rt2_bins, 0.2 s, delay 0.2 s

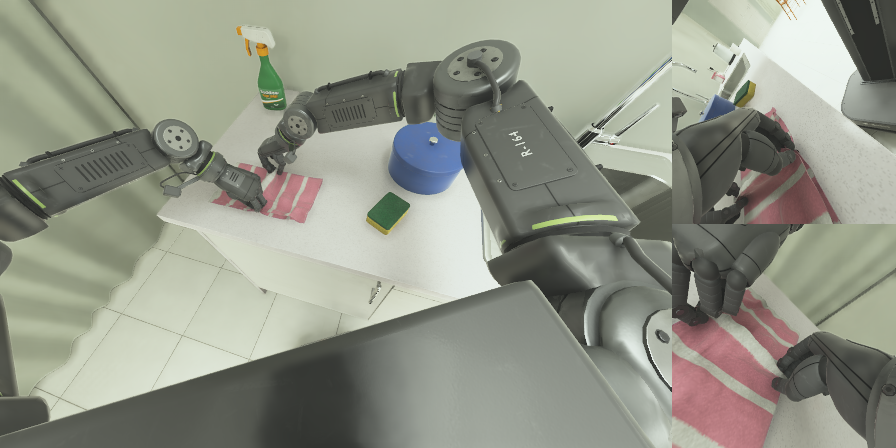R 592 22 932, 1 0 -100, 53 85 1, 0, tips 13 32 103, 19 45 105, 5 45 104, -9 36 47, -19 35 43. L 490 90 932, 13 -8 -99, 53 85 1, 0, tips 14 -36 102, 20 -47 104, 6 -45 104, -9 -36 47, -18 -36 43. Camera 122 -17 1389, 50 -14 -86, -26 -97 0

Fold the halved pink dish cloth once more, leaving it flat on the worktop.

0 127 128 130 128 128 128 255 128 128 128 128 128 128 128 128 128 128 128 128 128 128 128 127 128 130 128 128 128 255 128 128 128 128 128 128 128 128 128 128 128 128 128 128 128
